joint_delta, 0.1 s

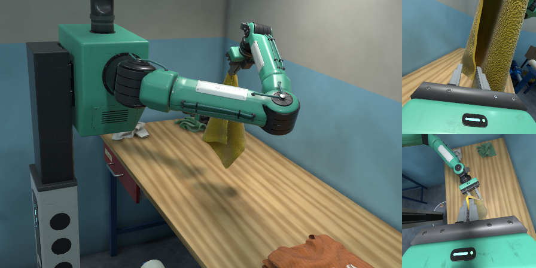R joints 82 39 -62 112 105 -74 -18, 522 -37 1295, 0 66 -75, 100 0 0, 3. L joints 42 46 -69 110 132 -12 -78, 550 20 1074, 33 -94 -10, -94 -33 0, 33. Torso joints 781. Base. Camera -349 -1418 1696, 45 81 -37, 89 -46 6

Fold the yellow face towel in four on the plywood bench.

R500500500500500500501502 L500500500500500499500491 B500500500
